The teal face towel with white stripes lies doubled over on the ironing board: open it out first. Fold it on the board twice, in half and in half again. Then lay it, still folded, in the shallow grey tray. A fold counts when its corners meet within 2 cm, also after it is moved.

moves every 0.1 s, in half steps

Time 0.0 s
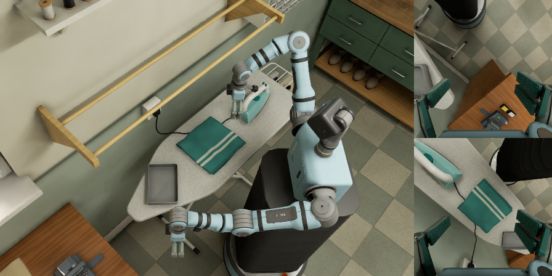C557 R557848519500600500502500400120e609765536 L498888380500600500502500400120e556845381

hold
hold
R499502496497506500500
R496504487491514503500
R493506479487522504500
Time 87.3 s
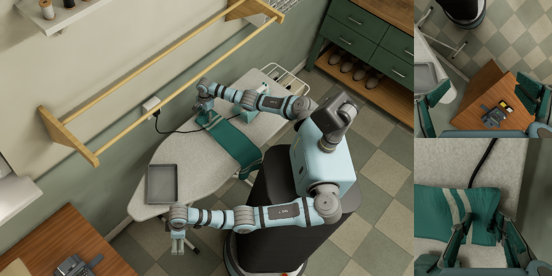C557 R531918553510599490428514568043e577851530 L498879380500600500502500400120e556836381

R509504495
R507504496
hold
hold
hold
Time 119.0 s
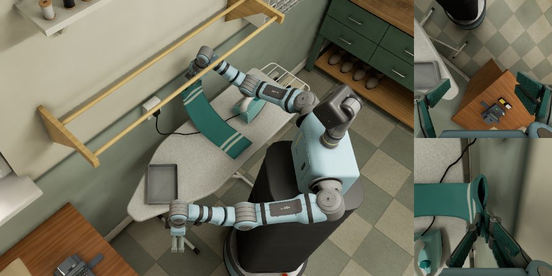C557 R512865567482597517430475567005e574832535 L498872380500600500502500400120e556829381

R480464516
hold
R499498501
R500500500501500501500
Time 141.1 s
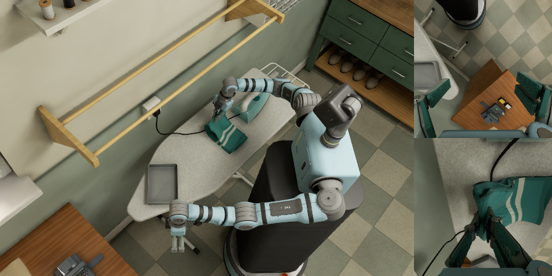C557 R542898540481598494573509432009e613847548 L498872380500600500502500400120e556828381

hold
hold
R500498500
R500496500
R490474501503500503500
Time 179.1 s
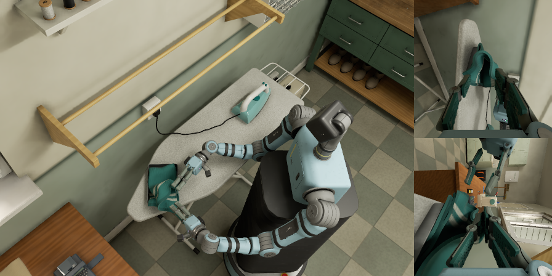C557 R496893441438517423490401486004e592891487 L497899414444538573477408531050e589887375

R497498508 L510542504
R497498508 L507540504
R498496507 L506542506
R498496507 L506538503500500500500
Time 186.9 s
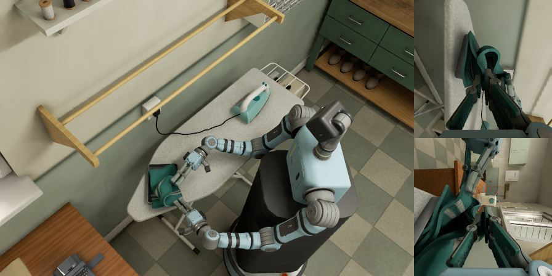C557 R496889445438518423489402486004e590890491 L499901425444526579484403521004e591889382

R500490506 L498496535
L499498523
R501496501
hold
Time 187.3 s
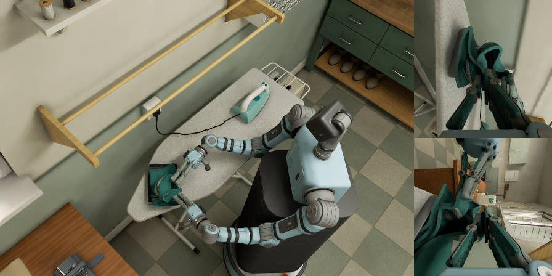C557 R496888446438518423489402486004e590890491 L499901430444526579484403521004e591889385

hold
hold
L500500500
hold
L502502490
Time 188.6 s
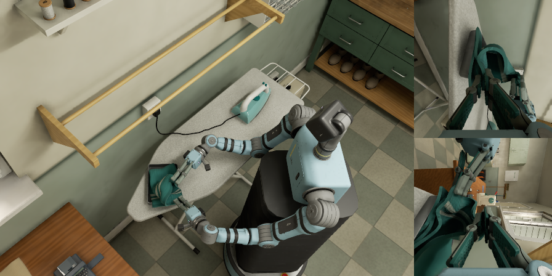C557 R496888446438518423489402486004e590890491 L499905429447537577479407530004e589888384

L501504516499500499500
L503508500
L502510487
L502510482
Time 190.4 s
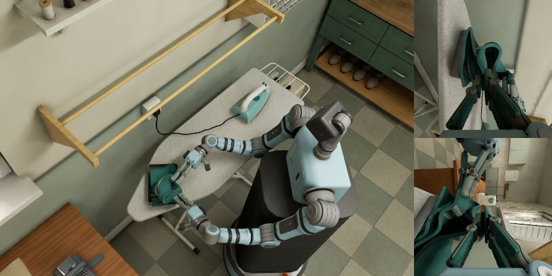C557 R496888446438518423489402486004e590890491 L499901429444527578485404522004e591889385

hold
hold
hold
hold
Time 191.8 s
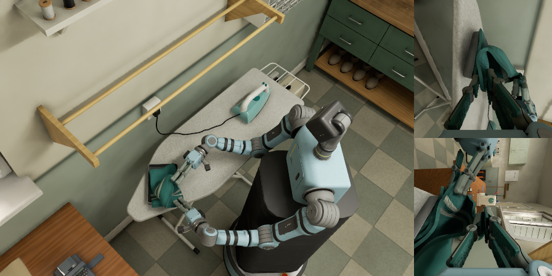C557 R496888446438518423489402486004e590890491 L499906426448537577479407530012e589888383

L502498496
L502496490
L503500486
L503502486
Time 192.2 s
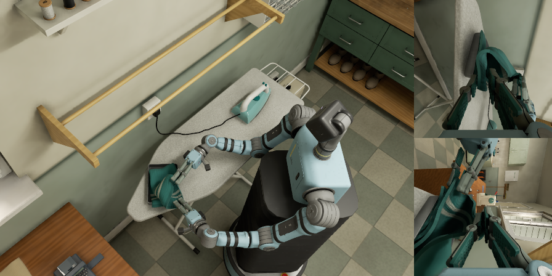C557 R496888446438518423489402486004e590890491 L500906424448537577479407530022e589888382

L502502490
hold
hold
hold
L500502503499500501488
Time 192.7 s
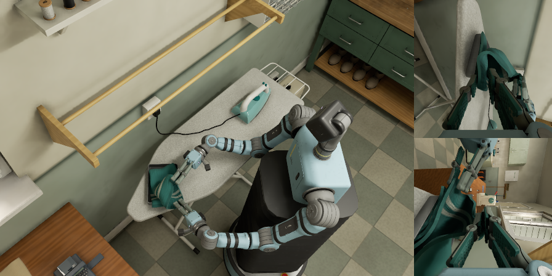C557 R496888446438518423489402486004e590890491 L500906423448537577479407530022e590888381

L500506503499500501478
hold
L500504500
hold
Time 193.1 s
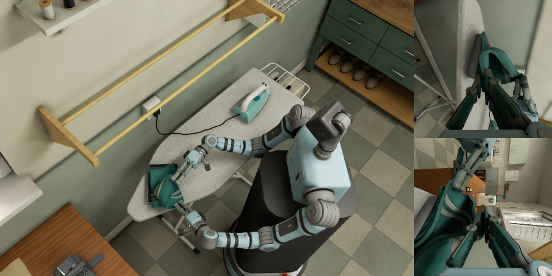C557 R496888446438518423489402486004e590890491 L500907424448537577479407531004e590888381

L501496501
L501492510
L501490518
L499490523
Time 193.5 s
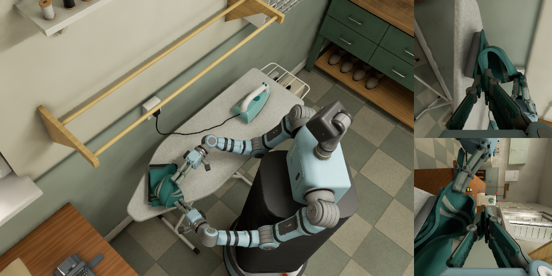C557 R496888446438518423489402486004e590890491 L500906426448537577479407531004e590888383

L498494524
L498498524
L500500520
L500500511
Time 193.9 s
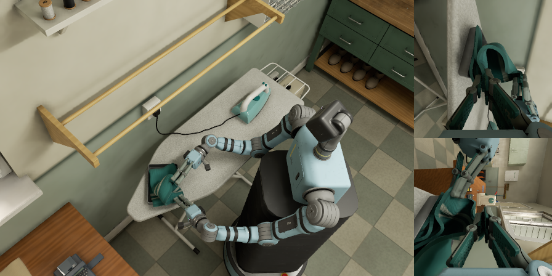C557 R496888446438518423489402486004e590890491 L499905430448537577479407531004e589888386

hold
L501500501500500500500
hold
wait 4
L500496500500498500511
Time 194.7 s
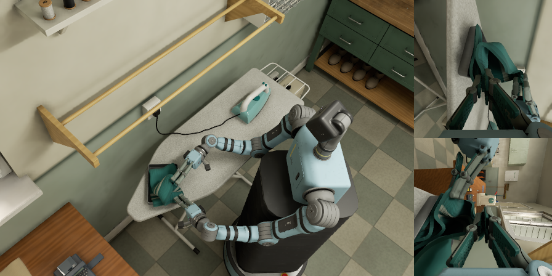C557 R496888446438518423489402486004e590890491 L499906431448537577479407531004e589888387

L501490501501498499525
L506488503
L511490506499500499522
L515494507496502498500
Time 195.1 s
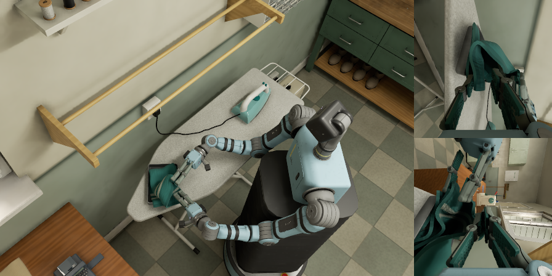C557 R496888446438518423489402486004e590890491 L500904431447538576478407531036e591889388

L520500506494504497504
L521508502
L523516498499502499506
L520524489
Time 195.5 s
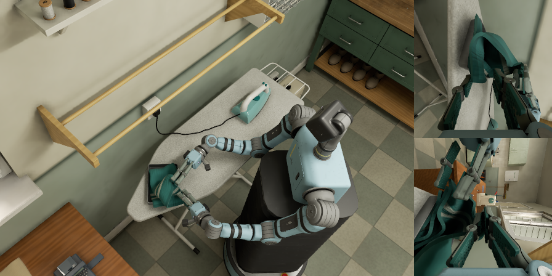C557 R496888446438518423489402486004e590890491 L505905432449541576478409534046e593890388

L515528481500502500504
L508528470
L502522465
L499512476
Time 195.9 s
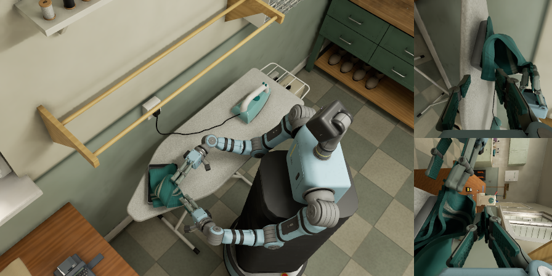C557 R496888446438518423489402486004e590890491 L507910426450541576478409534050e595891384

L500504492
hold
hold
hold
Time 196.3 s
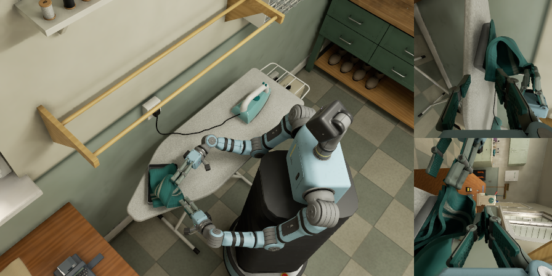C557 R496888446438518423489402486004e590890491 L507911425450541576478409534050e596891383

L493494510500498500510
L485490522
L478492532
L476496536499500499507
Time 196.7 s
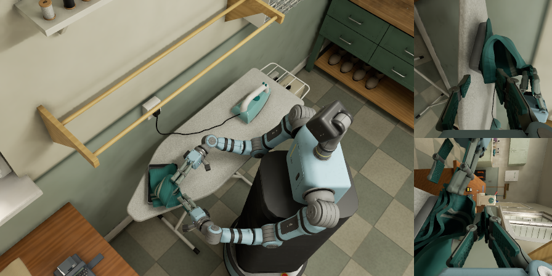C557 R496888446438518423489402486004e590890491 L504910429449541576478409534055e593890386

L478498535
L484496526500500500485
L493492513
L501492499500500500482
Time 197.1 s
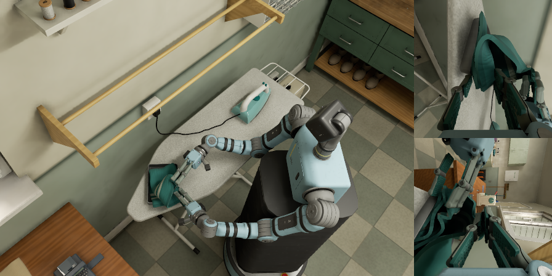C557 R496888446438518423489402486004e590890491 L500909435450541576477409534045e590888390

L504494493
L504498493500500500490
L503500494500500500490
L503502494500500500490
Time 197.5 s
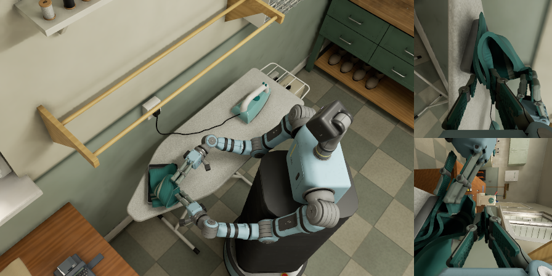C557 R496888446438518423489402486004e590890491 L501908434450541576477409534025e590888389

L503502497500500500490
L503502497500500500492
L501502499
L501502499500500500495
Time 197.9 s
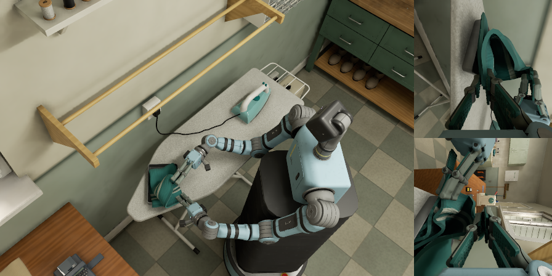C557 R496888446438518423489402486004e590890491 L501909433450541576477409534009e591889389

L500500500500500500495
L500498500
hold
hold
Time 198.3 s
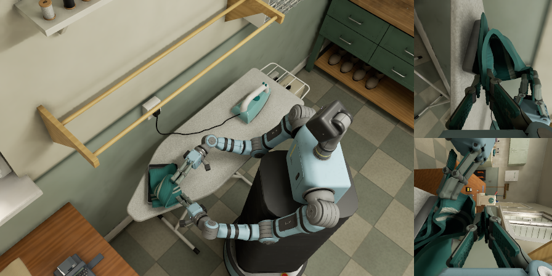C557 R496888446438518423489402486004e590890491 L501909433450541576477409534007e591889389

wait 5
L497498489
L495498477503500500500
L492500474
L488502476
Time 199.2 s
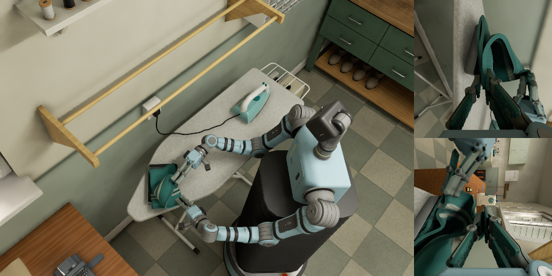C557 R496888446438518423489402486004e590890491 L501908429450540577478408533007e590888386

L486506480503498503500
L488506484506496503500
L495506491
L499502496
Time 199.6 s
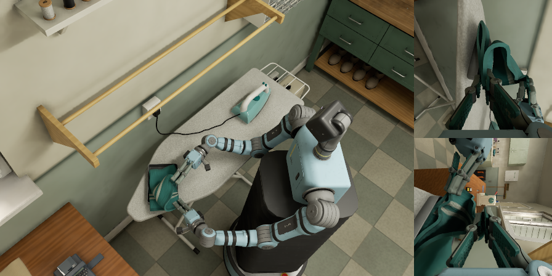C557 R496888446438518423489402486004e590890491 L498910426448537577479407531007e588888383

L499500499500498500500
hold
L500500500
hold
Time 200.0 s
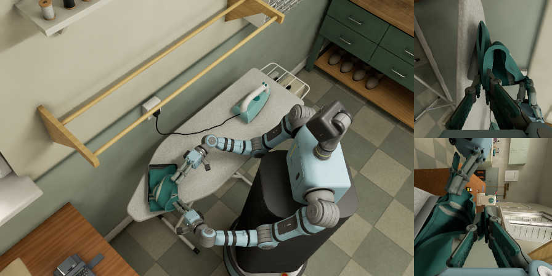C557 R496888446438518423489402486004e590890491 L498910426448538577478407531007e588888383

hold
L501496501500500500513
L500494503500500500533
hold
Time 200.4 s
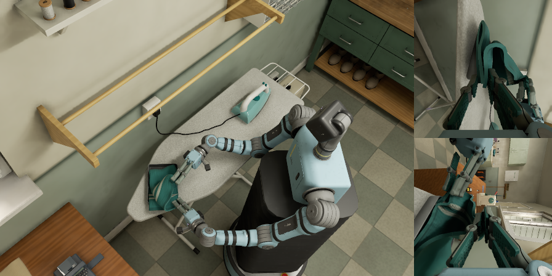C557 R496888446438518423489402486004e590890491 L498909426448538576479407531027e588888383

L498500504501500501538
L500504503
L501506499500500500504
L509506483
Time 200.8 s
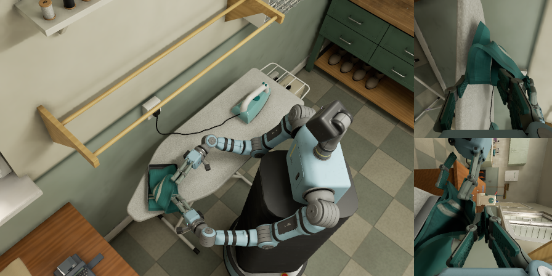C557 R496888446438518423489402486004e590890491 L498910426448537577479407531060e588888383

L518506466500500500495
L522502454
L522500451
L512498466
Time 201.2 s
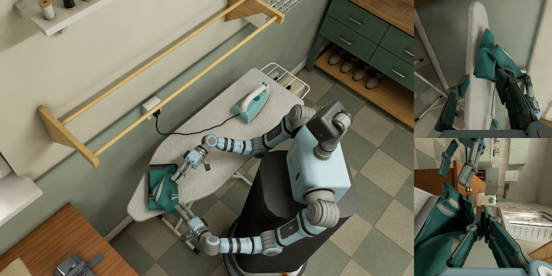C557 R496888446438518423489402486004e590890491 L502910418447537576479407531055e592890377

L505500487
hold
hold
hold
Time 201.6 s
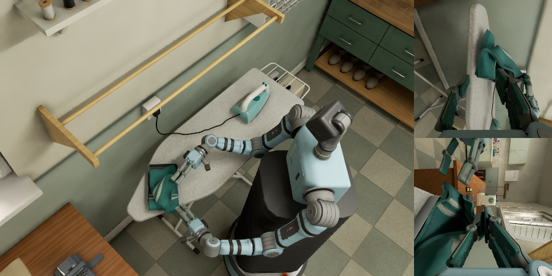C557 R496888446438518423489402486004e590890491 L502910417448537577479407531055e593890376

R485494495506498494500 L495494483500500500497
R468488489513496490500 L491488464500500500495
R459486486516496488500 L485486459
R459486486517496486500 L481488463497500500500
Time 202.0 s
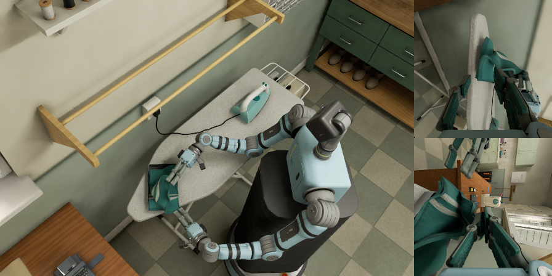C557 R489886444442528423483404478004e583886490 L500908410448537577479407531050e591888372

R459490486517496486500 L475488471494498497500
R459494486517498486500 L469490477490498496500
R461496485519498488500 L465490481487498495500
R461498485519498488500 L462490483486498497500
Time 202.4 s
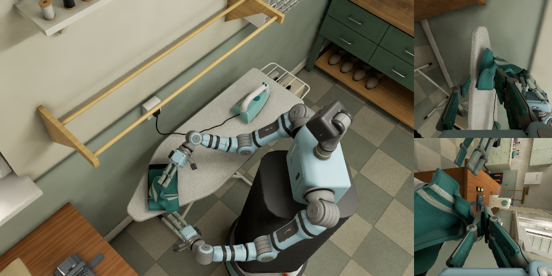C557 R482885441446540426476408468004e571876486 L495907406448543574477410536050e584884370

R459500483519500488500 L458490485487498495500
R464502482519500488500 L462490486487498495500
R476500490 L475492491
R492498497506500497500
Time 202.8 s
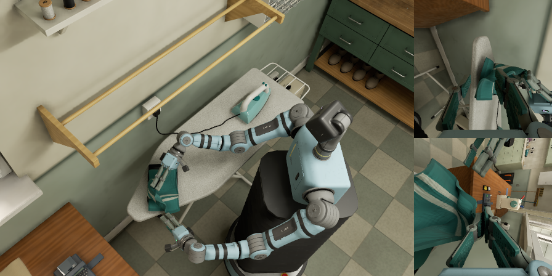C557 R475885438451552430470415457004e562865482 L487905403449550570474413543050e577878370

hold
R503498500
hold
hold
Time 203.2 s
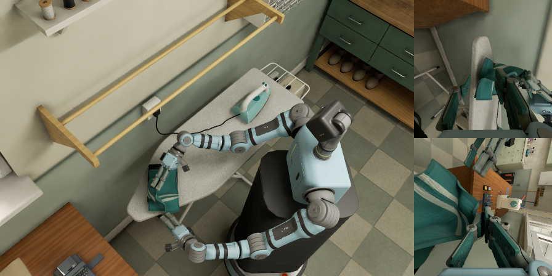C557 R475885438451553431470415457004e562865482 L487905403449550570474413543050e577878370

hold
hold
hold
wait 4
L500500500
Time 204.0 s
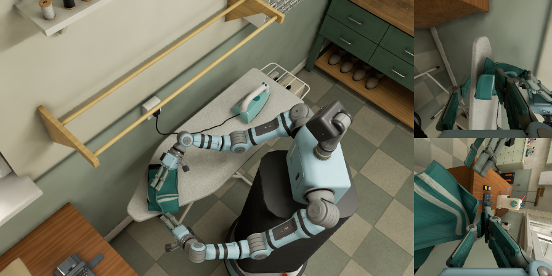C557 R475885438451553431469415457004e562865482 L487905403449550570474413543050e577878370

hold
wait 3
L503494511500500500488
L505490523500500500476
L506488530
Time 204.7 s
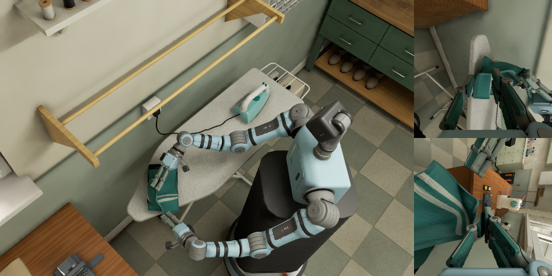C557 R475885438451553431469415457004e562865482 L488904406448550570474413543028e577878372

L506488530500500500478
L506488533
L505490531499498501491
L501492533
